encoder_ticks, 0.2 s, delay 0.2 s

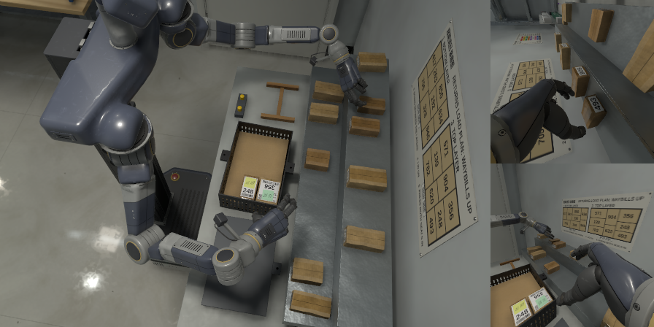R joints 73 39 -50 93 100 -85 -23, 455 -240 312, -1 71 -71, 81 42 42, 91, tips 15 -6 124, 23 99 126, 7 100 125, -10 40 66, -21 39 60. L joints 41 58 -50 54 90 -58 -123, 708 271 238, 79 -1 -62, 1 100 -1, 70, tips 15 -4 124, 23 -89 126, 6 -90 125, -10 -40 66, -21 -39 59. Torso joints 653. Base. Camera 448 -649 1312, -8 47 -88, 98 18 0
2884,2497,1481,3108,3182,1082,1791,91,15,-6,124,23,99,126,7,100,125,-10,40,66,-21,39,60,2518,2711,1481,2661,3067,1384,649,70,15,-4,124,23,-89,126,6,-90,125,-10,-40,66,-21,-39,59,653,0,0,2048

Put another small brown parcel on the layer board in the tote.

2884,2497,1481,3108,3182,1082,1791,91,15,-6,124,23,99,126,7,99,125,-10,40,66,-21,39,60,2463,2708,1503,2559,3082,1412,574,70,15,-4,124,23,-90,126,6,-90,125,-10,-40,67,-21,-39,59,653,0,0,2048
